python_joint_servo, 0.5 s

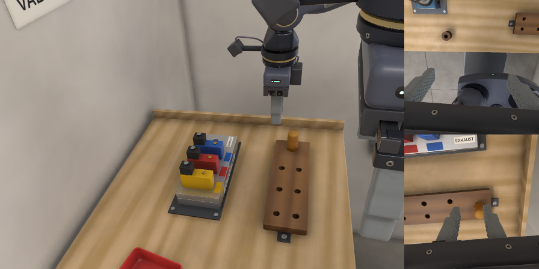R joints -3 26 9 86 -25 73 16, 496 -197 124, 1 0 -100, 7 -100 0, 34. L joints -35 5 -7 79 -18 105 24, 357 178 329, 0 0 -100, 0 -100 0, 110. Torso joints 477. Base. Camera 404 423 540, 32 -74 -60, -94 -33 -10
right.servo_j([-0.049, 0.461, 0.163, 1.500, -0.435, 1.277, 0.271])
right.gripper.move(0.034)
left.servo_j([-0.611, 0.079, -0.125, 1.381, -0.309, 1.839, 0.427])
left.gripper.move(0.110)
torso.move(0.477)
base.move(0.000, 0.000, 0.000)

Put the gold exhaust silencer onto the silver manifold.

right.servo_j([-0.003, 0.387, 0.146, 1.680, -0.438, 1.163, 0.260])
left.servo_j([-0.611, 0.079, -0.125, 1.381, -0.310, 1.838, 0.426])
